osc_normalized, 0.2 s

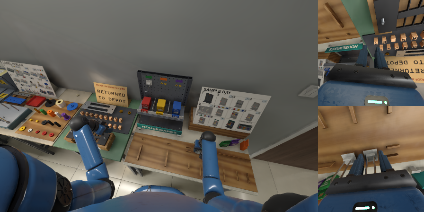R 425 -255 36, 0 0 -100, 12 99 0, 44. L 451 359 216, 35 -23 -91, 53 85 -1, 24. Base. Camera 106 6 925, 62 5 -78, 8 -100 0

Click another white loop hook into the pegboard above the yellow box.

[-0.001, 0.001, -0.012, 0.000, 0.000, 0.000, 0.07, 0.000, 0.000, 0.000, 0.000, 0.000, 0.000, 0.49, 0.000, 0.000, 0.000]
